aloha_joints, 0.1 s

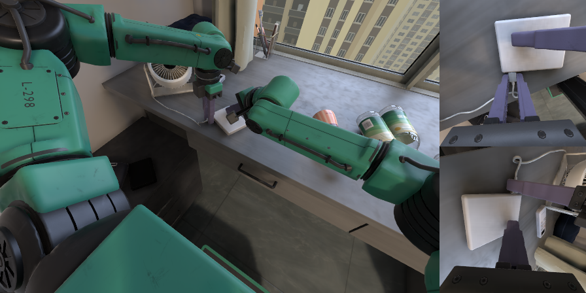R joints 90 -4 -98 76 75 -37 112, 515 264 29, 30 67 -68, 26 63 73, 0. L joints -42 126 36 104 114 -75 -169, 458 309 16, -4 2 -100, -39 -92 0, 14. Torso joints 591. Camera 111 41 417, 52 34 -78, 54 -84 0
[-0.729, 2.203, 0.622, 1.824, 1.987, -1.313, -2.945, 0.17, 1.564, -0.065, -1.716, 1.332, 1.300, -0.644, 1.961, 0.00, 0.591]

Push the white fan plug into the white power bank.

[-0.755, 2.223, 0.637, 1.796, 1.989, -1.287, -2.951, 0.00, 1.550, -0.093, -1.728, 1.307, 1.322, -0.660, 1.950, 0.00, 0.590]
